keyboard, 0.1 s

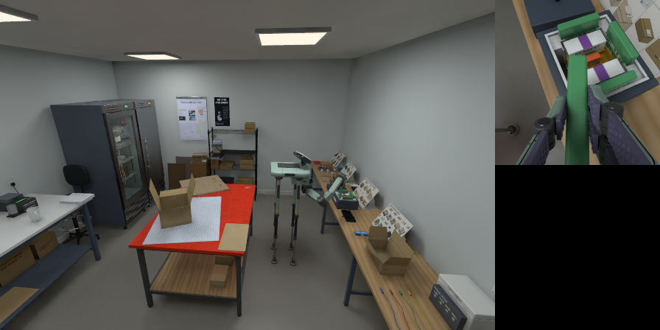R 1129 1157 2468, 29 81 52, 87 0 -49, 22. Base. Camera 2255, 0 33 94, 100 0 0

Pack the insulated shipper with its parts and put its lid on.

> d5 w21 q4 x12
